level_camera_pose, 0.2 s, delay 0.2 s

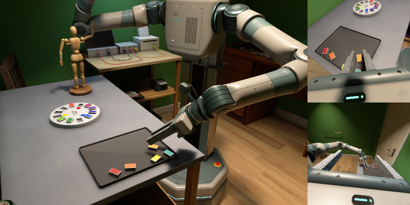R -112 -35 1095, 54 22 -81, -84 10 -53, 128. L 5 446 671, -69 67 27, 36 0 93, 30. Base. Camera 495, 1 42 91, 100 -1 0
R472491524554522419416510447128 L501611418431567527536500593030 B500500500

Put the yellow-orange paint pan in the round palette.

L501617418430567525534500594030
